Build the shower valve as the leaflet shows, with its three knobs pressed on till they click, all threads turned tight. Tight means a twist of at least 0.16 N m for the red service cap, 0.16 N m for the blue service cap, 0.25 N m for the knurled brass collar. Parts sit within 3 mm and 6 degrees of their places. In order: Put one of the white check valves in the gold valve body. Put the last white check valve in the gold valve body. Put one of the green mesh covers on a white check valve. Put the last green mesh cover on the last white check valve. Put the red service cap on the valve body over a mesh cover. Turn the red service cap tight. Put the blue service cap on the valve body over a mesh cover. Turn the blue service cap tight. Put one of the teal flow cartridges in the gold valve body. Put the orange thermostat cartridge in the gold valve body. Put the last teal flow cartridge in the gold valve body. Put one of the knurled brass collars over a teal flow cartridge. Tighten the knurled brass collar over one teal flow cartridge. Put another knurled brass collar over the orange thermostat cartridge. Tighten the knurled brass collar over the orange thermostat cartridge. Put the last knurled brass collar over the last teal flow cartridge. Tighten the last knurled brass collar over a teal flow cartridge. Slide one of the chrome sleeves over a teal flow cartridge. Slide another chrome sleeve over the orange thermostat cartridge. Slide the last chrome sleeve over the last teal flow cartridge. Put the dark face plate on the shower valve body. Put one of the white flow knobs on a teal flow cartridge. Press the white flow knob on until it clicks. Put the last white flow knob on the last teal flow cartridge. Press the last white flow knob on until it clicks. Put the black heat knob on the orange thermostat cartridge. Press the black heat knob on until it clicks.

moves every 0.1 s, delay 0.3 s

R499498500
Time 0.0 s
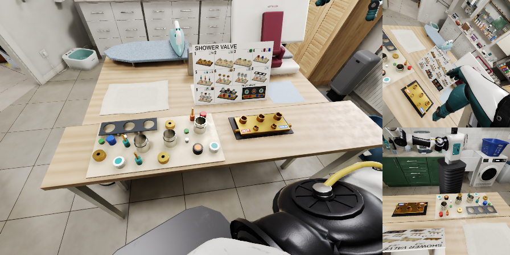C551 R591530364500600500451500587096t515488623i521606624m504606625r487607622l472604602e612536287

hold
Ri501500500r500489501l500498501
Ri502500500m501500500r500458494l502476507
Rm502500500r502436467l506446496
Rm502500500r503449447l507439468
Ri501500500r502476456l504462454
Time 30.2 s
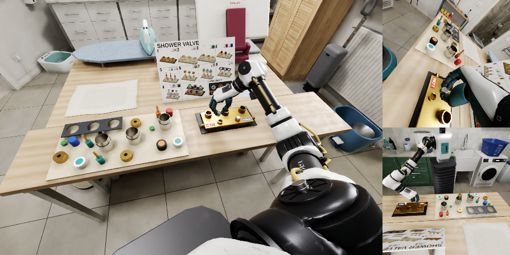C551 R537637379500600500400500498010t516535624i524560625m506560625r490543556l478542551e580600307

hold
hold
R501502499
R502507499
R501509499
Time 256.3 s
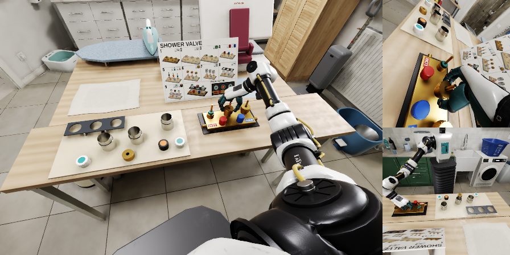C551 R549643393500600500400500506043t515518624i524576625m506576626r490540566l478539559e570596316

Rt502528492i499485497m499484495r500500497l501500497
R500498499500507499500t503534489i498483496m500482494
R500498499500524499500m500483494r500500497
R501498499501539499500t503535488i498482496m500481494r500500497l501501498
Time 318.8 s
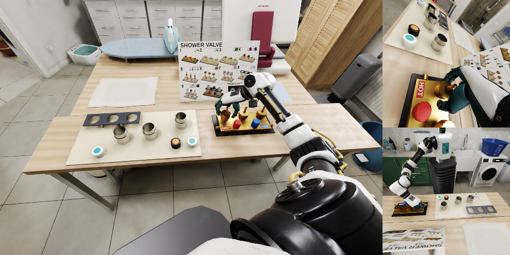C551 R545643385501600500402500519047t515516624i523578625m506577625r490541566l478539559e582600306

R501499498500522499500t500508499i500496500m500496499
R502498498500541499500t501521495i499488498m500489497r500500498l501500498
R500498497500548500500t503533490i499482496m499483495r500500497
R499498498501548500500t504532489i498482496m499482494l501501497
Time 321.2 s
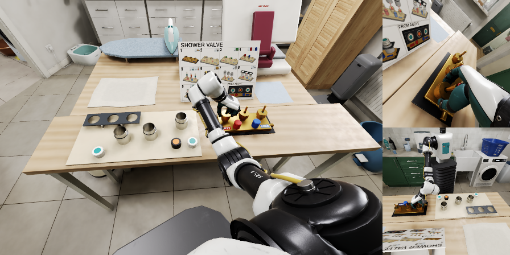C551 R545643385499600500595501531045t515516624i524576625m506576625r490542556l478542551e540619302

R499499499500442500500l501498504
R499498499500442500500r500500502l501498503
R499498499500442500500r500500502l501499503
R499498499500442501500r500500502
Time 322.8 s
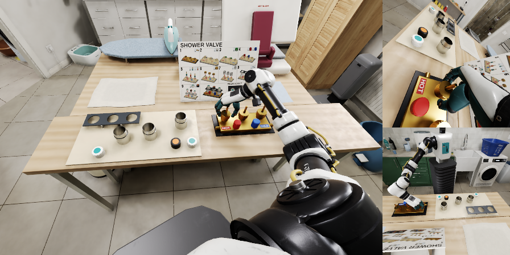C551 R545643386500600500400500504044t515517624i524576625m506576626r490540566l479539560e577600309

R500498498t501520496i499489498m500488497r500500497l501500498
Rt502532490i498482496m499482494l501500497
R500498499501514500500t503533489i498483496m499483494r500500497
R500498499501533499500t503535488i498482496m499482494r500500497l501500497
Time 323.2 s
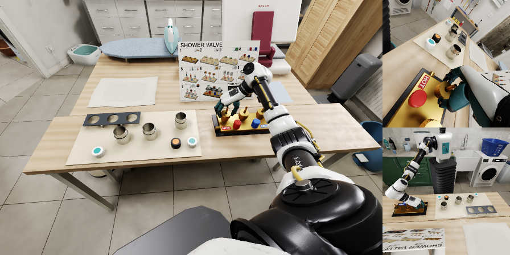C551 R545643385500600500400500494040t515520624i524575625m506575625r490540565l479539559e574599311

R500498499500546500500r500500497
R500498499500548500500t503533489r500500497l501500498
R500498499501546501500t502529491i498484497m501484495r500500497l500500498
R499498499501545500500t502524493i499486497m501486496l500500498
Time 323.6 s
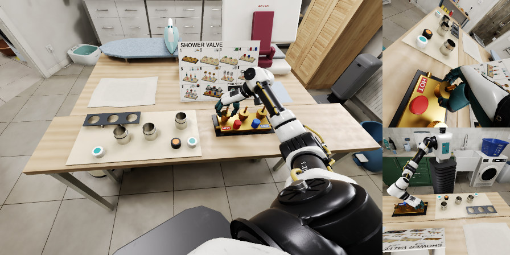C551 R545643385501600500404501528038t515521624i524574625m505574625r490540561l479539556e585600304

R499498499501545500500t501521495i499488498m500488497r500501497l500501498
R499498499500546500500t501516496i499491498m500490497
R499498499500550500500t501514497i498492499m500491498l500501499
R500498499500553500500t501512498i498493499m500492498r499501499l500501499
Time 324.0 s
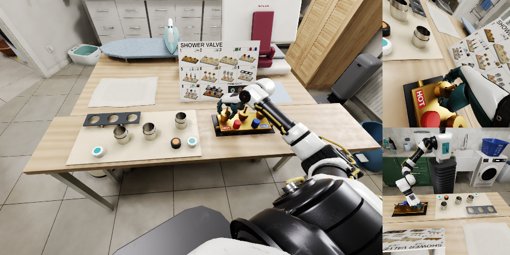C551 R545643385500600500436500577038t515521624i525574625m506574625r490540558l479539553e592600294

R500498499500557500500t501516497i498491499m500490498
R500498499500558500500t502523494i498487497m499487496r500501499l500501499
R500498499500559499500t502525493m499486496r500501499l500501499
R500498499500558499500t502524494m499487496
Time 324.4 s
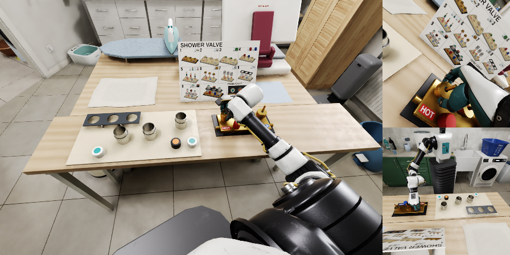C551 R545643385499600500500500600039t515520624i524574626m507574626r490541557l479541552e579615290

R500498499499559499500m500488496r500501499
R501498499499558499500t501523494i498488497
R501498499499558499500
R500498498500552499500t501515497i499493499m500493498
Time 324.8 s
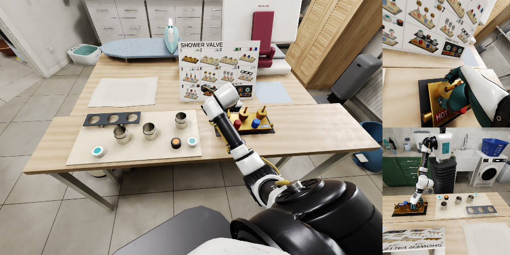C551 R545643385499600501570500572038t516520624i524573625m506573625r490542556l478542551e552623295

R500498498500533499500t500504500i500499500m500498500
R500498498500507500500t500499500i500502500m500502500
R501498498500477500500t500497500i500503500m500503500
R501498498500456500500t500494500i500506500m500506500r500499501l500500501
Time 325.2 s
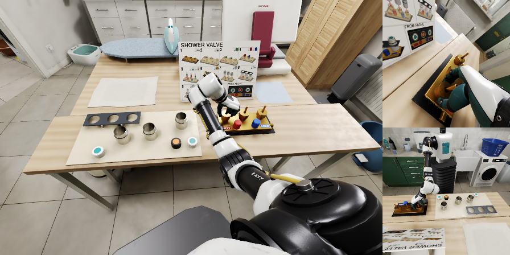C551 R545643385500600500599500514040t516519624i524574625m506574626r490543556l478542551e537617305

R500498498501445500500t499494500i500506500m500506500r500498504l500499503
R500498499501443500500i500504500m500504500r500499503l501497504
R499498500501443500500t499499500r500499507l501498505
R499498500500443500500l500499503
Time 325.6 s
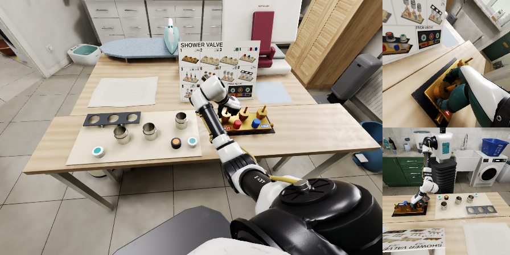C551 R545643385500600500583500556051t516514625i524579625m506579626r490542557l478541552e546622298

R499498499500443500500t500501500r500499503l500500502
R499498499500442500500r500500502l500500502
R499497499500443501500r500500502
R499497499500445501500
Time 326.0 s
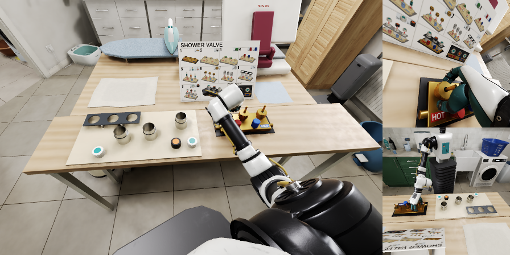C551 R545644386501600500522500598053t515513625i524581625m506581626r490540563l478539556e570620291

R499497499500448502500r500500502l501500502
R499497500500452502500
R499497500500454501500
R500497500500456501500
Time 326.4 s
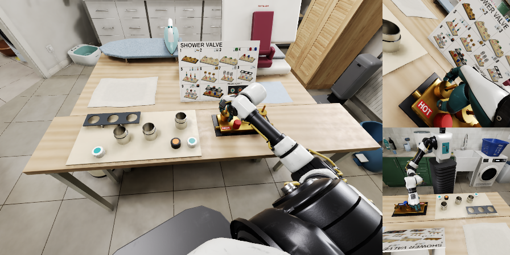C551 R545644385501600500451501587053t515513625i524581625m506581626r490540565l479539558e590604292

R500498500500456500500t500505500i500495500m500494500
R500498500500453500500
R498498499500451500500t500505500i500495500m500494500
R498497499500465501500t500505500i499500500m500499500
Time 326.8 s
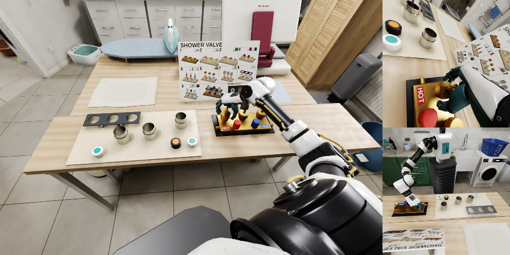C551 R545643385501600500411501545051t515514625i524580625m506580626r490540566l479539560e589599300

R499498498500485500500i500501500
R501498498500514499500t500505499i500497500m500497499
R501498498500536499500t501518496i499489498m500490497r500500497l500500498
R500498498501547500500t503530491i498483497m500484495
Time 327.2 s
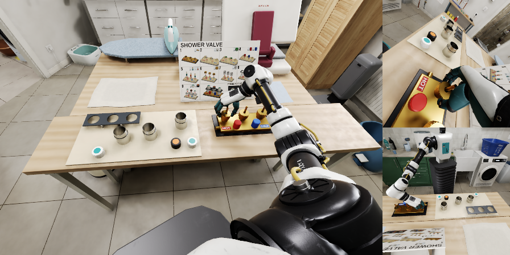C551 R545643385500600500400500500044t515518625i524577625m506576626r490540566l479539560e577600309

R500498498501546501500t504533489i498482496m499481494l501500497
R499498499501545501500t504533488i498481495m499480493r500500497l501500497
R499498499500545500500t504533489
R499497499501546500500r500500497l500500498
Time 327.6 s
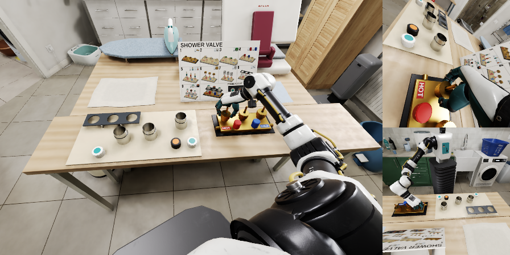C551 R545644385500600500413500549038t514522624i524574625m506575625r491540564l479539557e590599299

R499498499501549500500t504531490i498483496m500482494r499500497l500500498
R499498499501552500500t503527492i498485497m500484495l500500498
R499498500500556500500t503523494i498487497m501486496r500501497l500501498
R500498500500557500500t503520495i498488498m501488497l500501498
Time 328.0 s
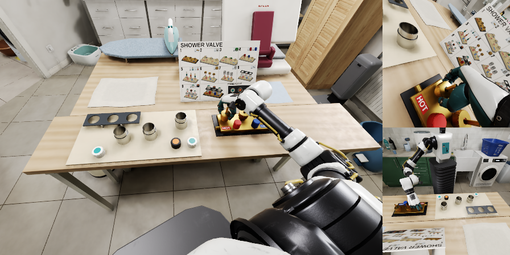C551 R545644385500600500457500590038t515522624i524574625m505574625r490540560l479539554e591604291

R500498500500557500500t502518496i498489498r500501498
R500498499500557499500t502517496i498491498m500489497r499501498l500501499
R500498499500558499500t501517496m499490497
R500498499500557499500t501519496r500501499l500501499
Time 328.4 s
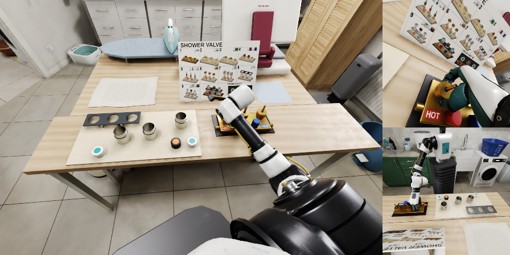C551 R545644385499600500529500596039t516520624i524574625m507574625r490541557l479540552e568620291

R500498499500557499500t502524494i498488498m499487496r500502499
R500498499500556499500t502530491i498486497m500485495r500501500
R500497499500544499500t501515497i499493499m500493498
R500497499500524499500t500499500i500501500m500501500r500499500
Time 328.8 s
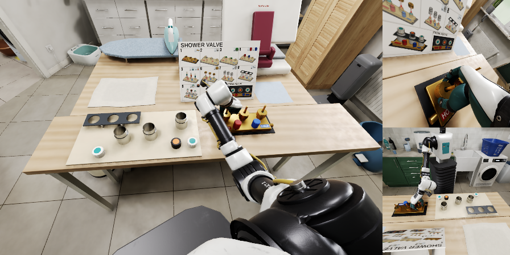C551 R545644385499600500587501550039t515520624i524573625m506573625r490542556l478541551e544621299

R500498498500494500500t501497500i500503500m500503500r500499500
R500498498500468500500t501496500i500505500m500505500
R501498498500450500500t500494500i500507500m500506500r500499502l500499501
R501498499500444500500i500504500r500499504l500498505
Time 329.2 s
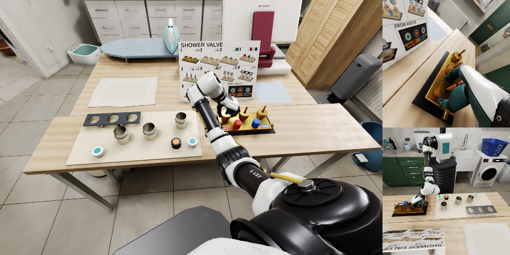C551 R545644385500600500599500516042t515518624i524575625m506575625r490542556l478541551e537617305

R500498499500444500500t500498500
R499498500501444500500m501500500r500499506
R498498499501444500500t500501500l501500502
R498498499500444501500r500500504l501500502
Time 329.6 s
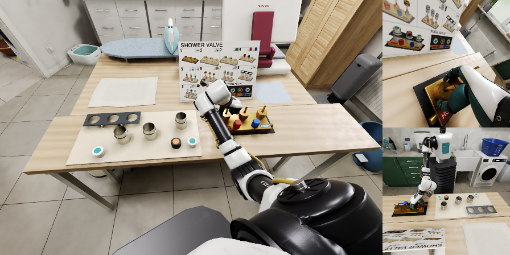C551 R545644386500600500566500575053t515512624i524580625m506581625r490541560l478539555e553623295

R499498498500444501500r500500502
R499498499500444501500r500500502l500500502
R499498499500446501500l500500502
R499497500500451501500
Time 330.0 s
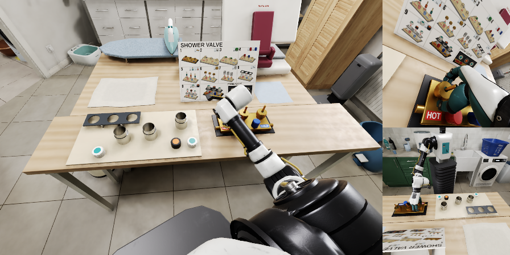C551 R545644386501600500498500600052t515513624i524580625m507580625r490540565l479539557e578615290

R500497500500454501500
R500497500500456501500
R500497500500456501500t500501500i500499500m500499500
R500498500500454500500t500512500i500488500m500488500
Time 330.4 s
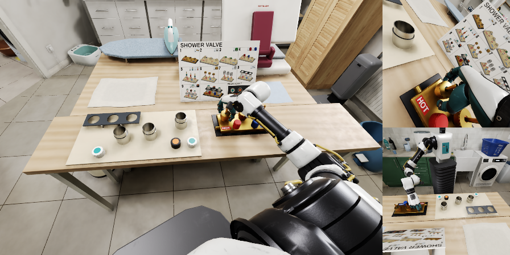C551 R545644385501600500436501577052t515513624i524580625m507580625r490540566l479539559e592601294

R499498500500451500500
R498498499500457501500t500502500i500499500m500499500
R499498497500475501500t500509498i499497499m500497498r500500498l500500499
R500498497500491500500t502524493i498491497m499492495r500500497l501500497
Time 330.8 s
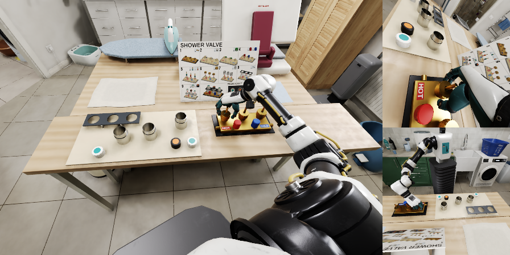C551 R545644386500600501404500527040t515520625i524575626m507575626r490540566l479539559e584600304

Rt502533489i498485496m499486494
Rr500500497
R499497499500502500500t503533489i498482496m500482495r500500497l501500498
R499498499500518499500l500500498
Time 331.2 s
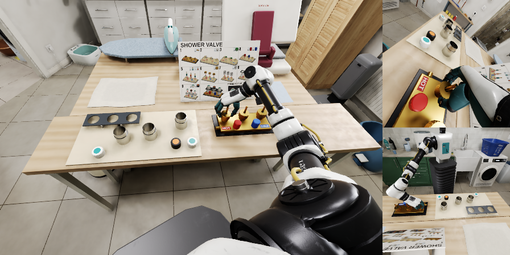C551 R545644385500600500400500505038t515522624i524575625m506575625r490540563l479539557e578600308

R499498499500536499500r500500497l500500498
R500498498501546500500l500500498
R500498498501547501500r500501497l500501498
R499498499501546501500
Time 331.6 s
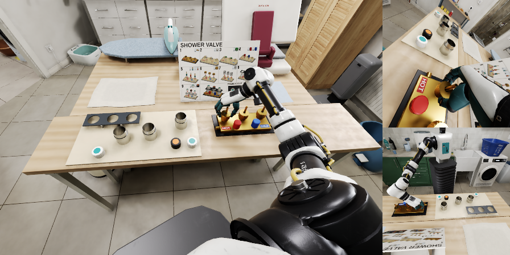C551 R545644385501600500404501527038t515521624i524574625m506574625r490540560l479539554e584600304

R499498499500546500500
R499498499500547500500r499501499l500501499
R499498500500549500500
R500498500500546500500
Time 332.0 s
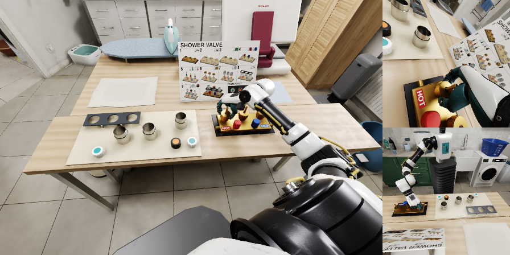C551 R544644385500600500436500577038t515522624i524574625m506574625r490541558l479540552e592600294

R500498500500536500500r500501499l500501499
R500498499500526499500
R500498499500520499500
R500498499500519499500
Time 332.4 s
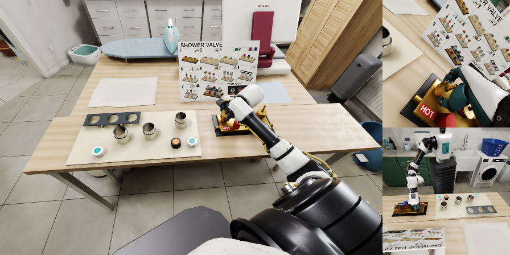C551 R545644385499600500489500599038t515521624i524574625m506574625r490541557l478541552e582613290

R500498499500518500500
R500498499500518500500
R500498499500518500500
R500498499500519499500
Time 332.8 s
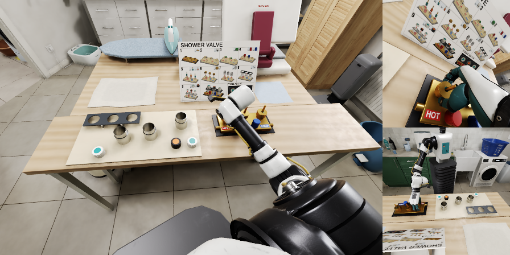C551 R545644385500600500515500599038t514521624i524574625m506574625r490542556l478542551e573618290

R501498499500518499500
R501497499500517500500
R501497499500513500500
R501498499500509500500
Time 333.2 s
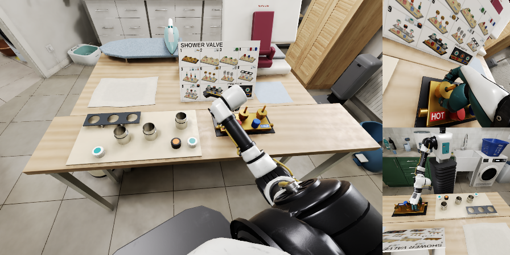C551 R545644385500600500538500592038t513521624i524573625m506574625r490542556l478542551e564622291

R501498498500507499500t508534488r500501499
R501497498500506499500
R502497498500507500500
R502497498500507500500
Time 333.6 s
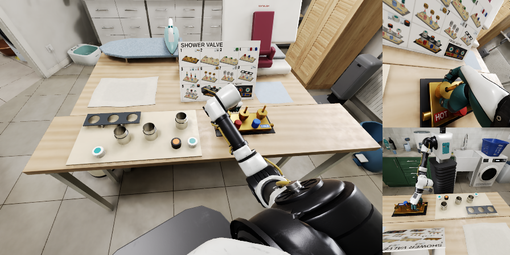C551 R545644385499600500550500587037t511521624i524573625m506574625r490542556l478542551e559623292

R501498498500507500500t510534488
R501498498500506499500
R500498498500499500500
hold
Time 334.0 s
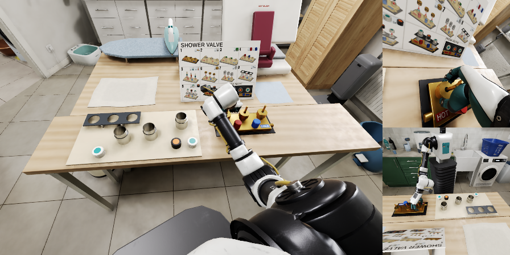C551 R545644385499600501557500582037t511521624i525573625m506574625r490543556l478542551e557623293

hold
Rt510534488
R500498499
R500498499500501500500t510537486i497482495m499481493
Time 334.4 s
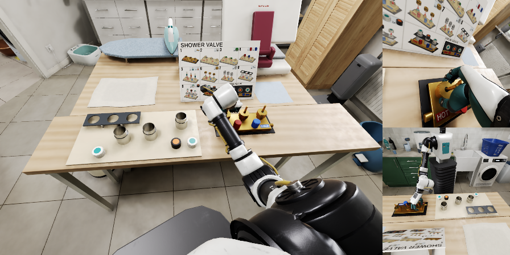C551 R544644385499600501556500583037t513521624i525573625m506574625r490543556l478542551e557623293

R501498499500504500500t511538485i497481495
R502498499500506500500
Ri496481495
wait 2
R500498499t508526492i497487497m500487496
